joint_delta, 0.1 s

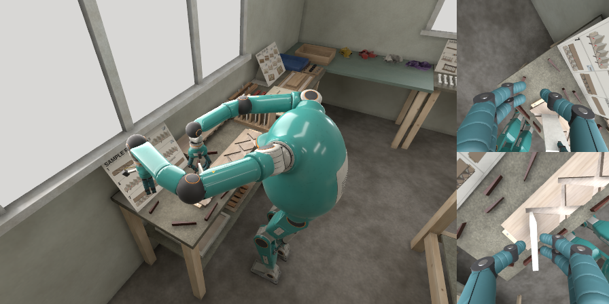R joints 108 -5 -72 52 89 -92 -153, 400 215 182, -3 -3 -100, -62 -78 4, 22, tips 0 -20 145, 12 19 146, -12 19 146. L joints 77 91 -59 88 -81 92 -20, 466 474 251, -1 1 -100, 80 -60 -1, 22, tips 0 20 145, 12 -19 146, -12 -19 146. Torso joints 463. Base. Camera -194 910 1064, 40 -64 -65, -85 -52 -1

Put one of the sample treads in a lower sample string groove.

R522507520502509478501502t500499500i500501500m500501500 L500500500500500500500501t500500500i500500500m500500500
